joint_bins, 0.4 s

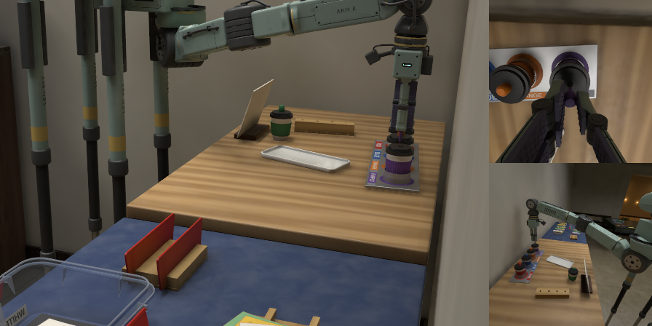R joints 49 103 -85 46 96 -103 -2, 833 -280 136, 0 0 -100, 1 -100 0, 13. Torso joints 598. Base. Camera 903 -1606 445, -28 91 -30, 95 30 3

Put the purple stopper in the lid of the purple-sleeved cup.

130 123 128 133 125 132 131 17 128 128 128 128
